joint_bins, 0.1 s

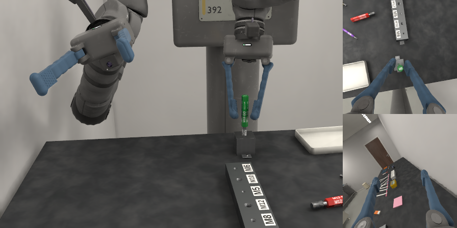R joints 20 21 -13 129 16 -73 -113, 637 -241 271, 100 0 -7, -2 -94 -34, 124. L joints 102 15 -109 139 -146 98 88, 349 10 92, 40 -7 -91, -19 -98 -1, 25. Camera 1231 -57 421, -93 -9 -35, -8 100 -4

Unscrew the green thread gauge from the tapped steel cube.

128 128 128 128 128 128 128 255 132 139 123 126 142 99 88 52
